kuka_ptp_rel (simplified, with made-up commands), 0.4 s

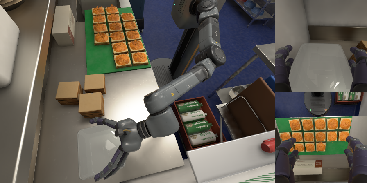R joints 140 16 -101 87 137 -97 -21, 531 56 372, 0 0 -100, 0 100 0, 151, tips 22 -87 176, 22 87 176, -22 87 176, -22 -87 176. L joints 64 72 -41 51 97 -46 57, 768 845 191, 88 6 -46, 5 -100 -3, 151, tips 22 97 171, 22 -96 171, -22 -98 170, -22 98 170. Torso joints 588. Camera 669 932 731, -15 -47 -87, -98 21 6

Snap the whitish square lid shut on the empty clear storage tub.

R: PTP_REL {A1 -0.12, A2 -0.36, A3 -0.01, A4 -0.39, A5 -0.04, A6 -0.07, A7 -0.04}
L: PTP_REL {A1 5.22, A2 -3.99, A3 -0.69, A4 -6.47, A5 -3.57, A6 -5.40, A7 -0.89}
L: SET_middle({middle_x 0.0, middle_y 2.1, middle_z 0.2})
L: SET_ring({ring_x 0.0, ring_y -1.0, ring_z 0.5})
